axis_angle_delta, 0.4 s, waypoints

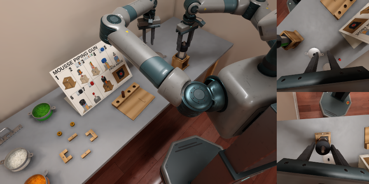R 573 7 173, 0 0 -100, -27 96 0, 70. L 672 206 178, -1 1 -100, 8 100 0, 38. Base. Camera -221 516 888, 59 -15 -79, -29 -96 -3

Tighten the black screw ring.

right position: 0.0 0.0 0.0; rotation: -0.72 -0.15 0.68 0.1; gripper: 5.2
left position: -0.1 0.1 0.0; rotation: -0.47 -0.88 0.01 0.6
base: 0.0 0.0 0.0
